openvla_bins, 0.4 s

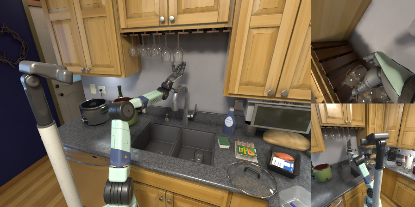R 159 -276 1101, 8 -95 -30, 77 -13 63, 96, tips 15 -13 123, 21 106 124, 4 106 125, -13 107 122, -28 101 104. Camera 1659, -4 -92 -40

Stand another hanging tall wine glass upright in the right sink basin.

127 104 118 129 128 128 255 128 128 128 128 128 128 128 128 128 128 128 128 128 128 128
